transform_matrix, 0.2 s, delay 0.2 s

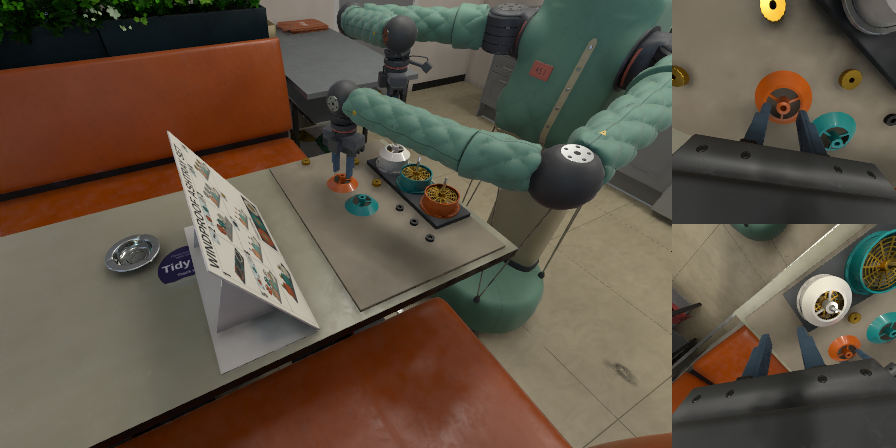R 541 -258 914, 0 0 -100, 50 86 0, 36. L 753 -208 809, 0 0 -100, -26 96 0, 37. Base. Camera 1242 450 1351, -43 -60 -68, -82 57 1
right matrix: -0.864 0.503 -0.004 0.541 0.503 0.864 0.001 -0.258 0.004 -0.001 -1.000 0.914; gripper: 0.036
left matrix: -0.964 -0.264 -0.001 0.753 -0.264 0.964 0.000 -0.208 0.001 0.001 -1.000 0.809; gripper: 0.037
base: 0.000 0.000 0.000

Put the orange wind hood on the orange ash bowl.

right matrix: -0.865 0.503 -0.004 0.541 0.503 0.865 0.002 -0.258 0.005 0.000 -1.000 0.914
left matrix: -0.964 -0.264 0.000 0.753 -0.264 0.964 0.000 -0.208 0.000 0.000 -1.000 0.790
base: 0.000 0.000 0.001
